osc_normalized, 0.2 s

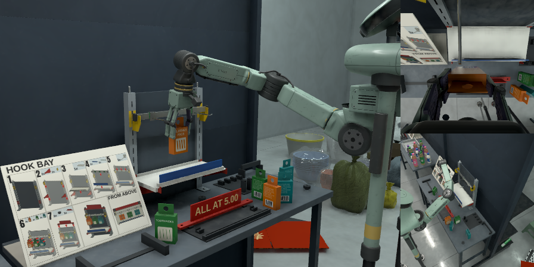R 705 373 312, 17 -1 -99, -1 -100 0, 65. Base. Camera -335 1269 575, 71 -68 -19, -69 -72 0

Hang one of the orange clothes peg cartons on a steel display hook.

[0.054, 0.044, 0.039, 0.000, 0.000, 0.000, -0.02, 0.000, 0.000, 0.000]
